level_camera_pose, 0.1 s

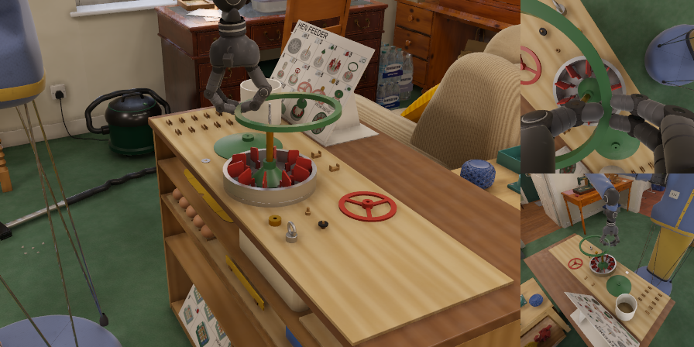R -52 492 1279, 6 100 -1, -98 6 20, 6, tips 0 -16 158, 15 12 159, -15 13 160. Base. Camera 706, 0 46 89, 100 1 0
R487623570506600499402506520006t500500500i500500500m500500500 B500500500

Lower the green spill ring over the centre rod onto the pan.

R480634577505600499402505518000t500511493i500491496m500489495
